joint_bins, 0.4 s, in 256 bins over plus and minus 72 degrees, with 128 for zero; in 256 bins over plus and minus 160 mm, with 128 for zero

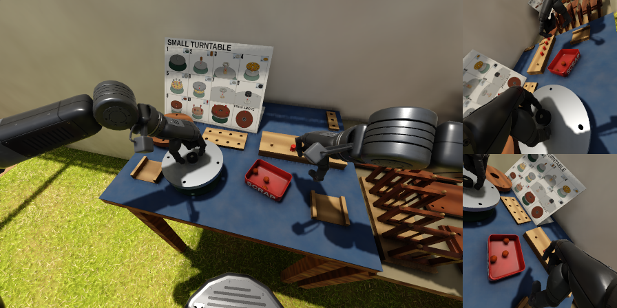R joints 108 57 -91 132 65 -73 63, 441 -151 103, 1 0 -100, 96 29 1, 29, tips 16 17 107, 16 77 107, 6 44 74, -10 40 66, -22 39 60. L joints 98 60 -83 119 89 -59 5, 457 160 91, 0 1 -100, -58 81 1, 25, tips 16 -19 124, 15 -74 126, 6 -44 71, -10 -40 62, -22 -40 55. Torso joints 186. Base. Head 6 40. Camera 155 9 465, 65 8 -76, 10 -100 -2

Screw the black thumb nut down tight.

128 128 128 128 128 128 128 78 128 128 128 128 128 128 128 128 128 128 128 128 128 128 128 131 116 126 143 86 89 226 65 127 127 128 128 128 128 128 128 129 128 128 130 128 129 129 128 128 128 128 128 128
